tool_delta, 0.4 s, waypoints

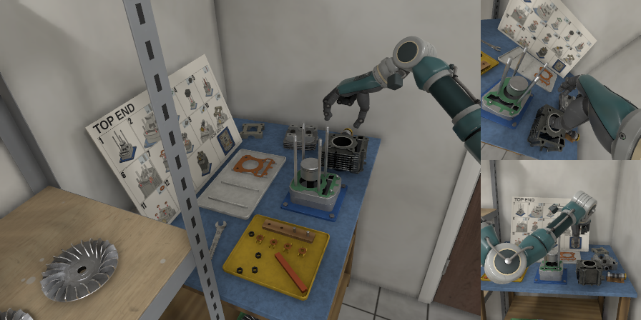R 227 442 794, -16 98 10, -87 -19 45, 60, tips 15 11 125, 24 87 126, 6 85 125, -10 40 65, -21 39 59. Base. Camera 1443, -6 57 82, 99 10 0

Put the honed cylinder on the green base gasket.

R415449575468502500505t500496500i500500500m500501500r500500501l500500501
